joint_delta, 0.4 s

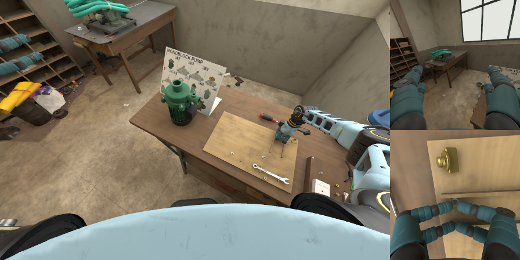R joints 55 59 -87 51 -87 58 26, 459 -527 5, 0 0 -100, -81 58 0, 4, tips 19 -10 109, 19 10 109, -19 7 107, -19 -7 108. L joints -7 47 47 137 -128 60 -83, 477 425 528, 100 4 -7, 3 -99 -14, 112, tips 19 66 131, 19 -66 131, -19 -66 131, -19 66 131. Torso joints 769. Base. Camera 121 -6 675, 53 -4 -84, -8 -100 0

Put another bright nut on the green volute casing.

R500499501495502501516505t500497500i500503500m500503500r500498500 Li500500500m500500500 B500500500
